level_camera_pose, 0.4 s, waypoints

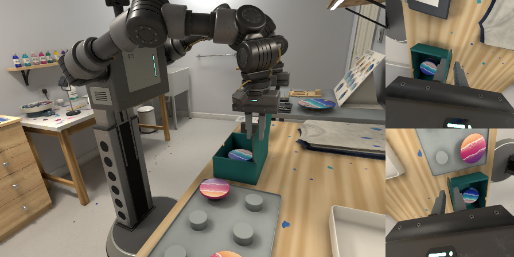R 151 255 561, 2 100 6, -90 -1 44, 21. L 279 254 820, -3 100 -6, 90 0 -44, 21. Base. Camera 449, -3 37 93, 100 8 0
R538564390502600506410499544021 L570564455497600494590500456021 B500500500

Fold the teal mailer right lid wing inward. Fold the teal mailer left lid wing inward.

L570564455498600494590500456021
